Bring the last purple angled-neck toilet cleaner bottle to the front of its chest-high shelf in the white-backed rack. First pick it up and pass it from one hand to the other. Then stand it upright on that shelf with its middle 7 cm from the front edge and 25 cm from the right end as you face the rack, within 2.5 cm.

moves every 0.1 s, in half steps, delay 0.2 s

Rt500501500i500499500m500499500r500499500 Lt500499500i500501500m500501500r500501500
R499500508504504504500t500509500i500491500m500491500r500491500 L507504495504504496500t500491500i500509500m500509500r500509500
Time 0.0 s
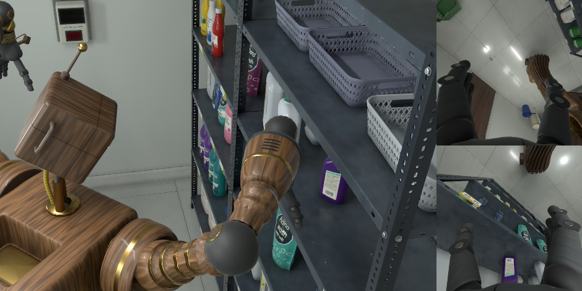C534 R544726507500600500415500553126t500425645i523574647m500574647r477574647e516680427 L339719660500600500585500447126t500576645i523426647m500426647r477426647e319681580

R496500521509510511500t500509502i500498501m500498501r500498501 L519510490509512491500t500488500i500512500m500512500r500512500
R496500535516514516500t500516504i500492502m500492502r500492502 L534516484514520482500t500489500i500511500m500511500r500511500
R494500551525520521500t500502499i500497499m500497499r500497499 L546524479517524474500t500491500i500511500m500511500r500511500
R494502571531526525500i500498499m500498499r500498499 L556528477518526464500t500493500i500511500m500511500r500511500
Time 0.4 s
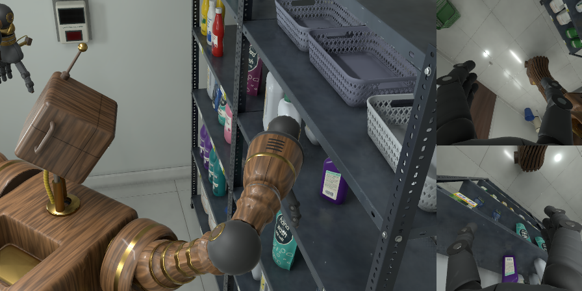C534 R543726511495600505418493557119t500432646i523569647m500569647r477569647e517680428 L342720659505600505582498442113t500567645i523436647m500436647r477436647e316683578

R496504591535528526500t500497497i500500498m500500498r500500498 L566530478515528456500t500494500i500511500m500511500r500511500
R500504603537530522500t500500498i500498499m500498499r500498499 L570528482511528452500t500494500i500511500m500511500r500511500
R502506608539530520500t500503501i500498501m500498501r500498501 L569526490504524451500t500493500i500504500m500504500r500504500
R504506602538528516500t500518503i500490502m500490502r500490502 L564522493501522456500t500492499i500504500m500504500r500504500
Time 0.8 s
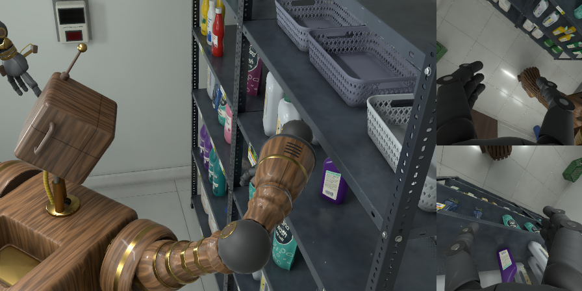C534 R542726528480593531434464566114t500434645i523566647m500566647r477566647e521682431 L356726654535593513565485426093t500559646i523448647m500448647r477448647e301698575

R508506586533524510500t500503501i500498501m500498501r500498501 L558514493498520462500t500491499i500504500m500504500r500504500
R510506571529522507500t500511502i500493501m500493501r500493501 L552510494496518468500t500497500i500501500m500501500r500501500
R510506565527522507500t500516500i500491500m500491500r500491500 L552512494496516468500t500489500i500508500m500508500r500508500e516602549
R510506565529522505500t500498499i500501499m500501499r500501499 L560512495496518466500t500497500i500502500m500502500r500502500e529622561
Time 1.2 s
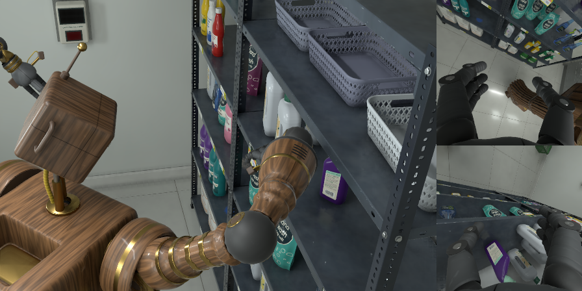C534 R544727550480580557453441566099t500443647i523560648m500560648r477560648e525681436 L371730652564576505545468417079t500551645i523454647m500454647r477454647e295723582

R510508571531522505500t500489497i500506498m500506498r500506498 L568514498496522464500t500496500i500501500m500501500r500501500
R510510571531524505500 L576518499494524464500t500491499i500504499m500504499r500504499
R513512561530524503500 L586518496494524464500t500500499i500499500m500499500r500499500
R514512553532522500500 L596514493496524466500t500501500
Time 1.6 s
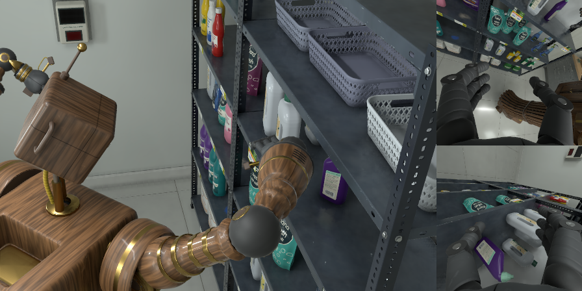C534 R546729566488565575467426558099t500442647i523559647m500559647r477559647e527681440 L385733651582557492522456413072t500546645i523457647m500457647r477457647e300744593

R517512544534524502500i500501500m500501500r500501500 L607514488498526466500i500497500m500497500r500497500
R518514538537528504500t500499500 L617516484500526466500
R516512530537526504500 L617516484501522470500t500501500
R514512518535524504500 L607512486501518474500
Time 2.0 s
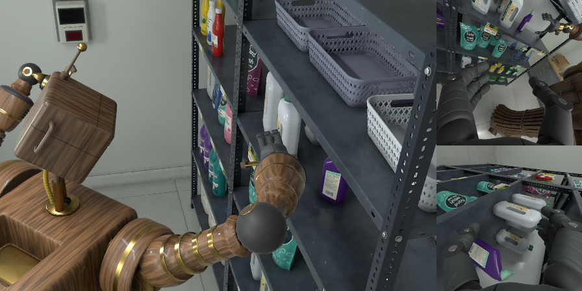C534 R550731577503544590478413544108t500436645i523562646m500562646r477562646e530682444 L408736648590534473492452413072t500545645i523456647m500456647r477456647e318768606

R517512504533526506500 L603510484503516475500
R519516490538528514500 L613512481505514475500
R524518477543528521500 L624510480507514475500
R529522469542526529500 L632510479509512477500
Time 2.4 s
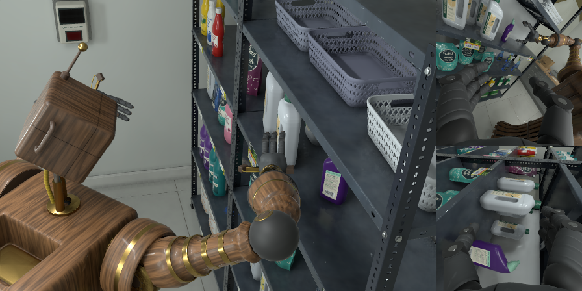C534 R554733581520520596489403522109t500436645i523563646m500563646r477563646e537689445 L432739645590515460469457415073t500546645i523456646m500456646r477456646e345784612

R530524466538522536500 L630512479512510481500
R525522471534516534500 L617512481510510485500
R517518476530510533500 L601510484511508487500
R518516480530508535500 L601510484513506486500
